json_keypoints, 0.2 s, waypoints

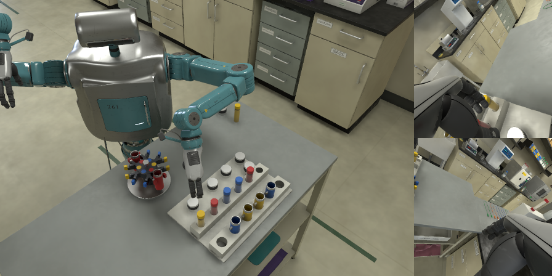R 299 -314 322, 0 0 -100, 100 -1 0, 96, tips 15 -12 123, 21 106 124, 4 106 125. L 617 241 142, 0 0 -100, -99 -15 0, 39, tips 15 -20 124, 21 -74 125, 4 -74 125. Base. Camera 1280 200 1016, -71 9 -70, 12 99 1
{"right": {"points": [299.0, -313.6, 441.8, 241.3, -313.4, 321.6, 357.3, -314.5, 321.9], "thumb": [15.0, -12.1, 123.1], "index": [21.2, 105.7, 124.2], "middle": [4.0, 106.3, 125.3]}, "left": {"points": [616.2, 240.4, 261.8, 587.3, 236.6, 141.7, 645.7, 245.2, 141.9], "thumb": [15.4, -20.0, 124.3], "index": [21.3, -73.7, 125.4], "middle": [4.1, -74.3, 125.0]}, "base": [0.0, 0.0, 0.000]}

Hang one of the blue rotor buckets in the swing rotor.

{"right": {"points": [299.2, -313.3, 441.8, 241.4, -313.1, 321.7, 357.4, -314.2, 321.9], "thumb": [15.0, -12.0, 123.1], "index": [21.2, 105.6, 124.3]}, "left": {"points": [647.8, 278.3, 254.7, 619.1, 274.6, 134.6, 677.4, 283.2, 134.8], "thumb": [15.4, -20.2, 124.3], "index": [21.3, -74.4, 125.4], "middle": [4.1, -74.0, 125.0]}, "base": [-0.1, -0.1, 0.000]}
